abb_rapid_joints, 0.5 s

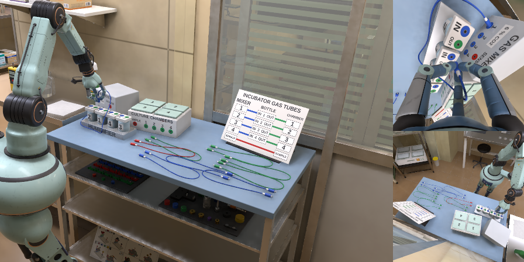R joints -32 21 111 -23 26 39, 471 256 164, 35 7 -94, 92 18 35, 7, tips 0 -14 145, 8 4 145, -11 6 145. Torso joints 314. Base. Camera -603 -1427 897, 67 62 -42, 69 -72 5
MoveAbsJ [-31.9,21.5,110.9,-22.7,25.8,39.2], vmax, fine, tool0;
g_MoveTo 6.8;
Set_thumb [0.0,-13.8,144.9];
Set_index [7.6,3.7,144.8];
Set_middle [-10.6,5.6,145.4];
Set_torso [313.5];
Set_base [0.0,0.0,0.0];

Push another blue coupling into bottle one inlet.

MoveAbsJ [-31.7,21.7,111.1,-24.5,24.8,39.0], vmax, fine, tool0;
g_MoveTo 8.8;
Set_thumb [0.0,3.3,135.6];
Set_index [-15.5,-8.6,127.8];
Set_middle [14.5,-8.1,127.4];
Set_base [0.1,-0.2,0.0];
